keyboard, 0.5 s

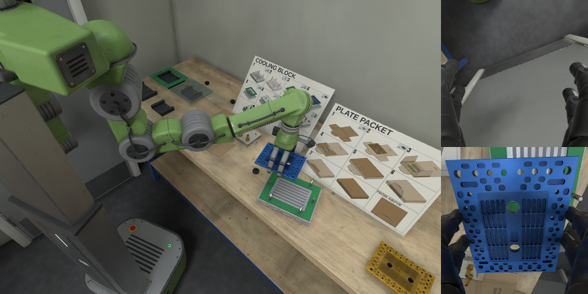R 226 696 623, 0 100 0, -52 0 -85, 118, tips 18 -68 148, 18 66 147, -18 66 147, -18 -67 147. L -855 840 862, 0 100 0, -94 0 -35, 126, tips 18 74 147, 18 -74 147, -18 -74 147, -18 74 147. Base. Camera 832, 0 71 70, 100 0 0

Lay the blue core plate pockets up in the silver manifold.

R> d38 f30 s67 q1 x15 L> d1
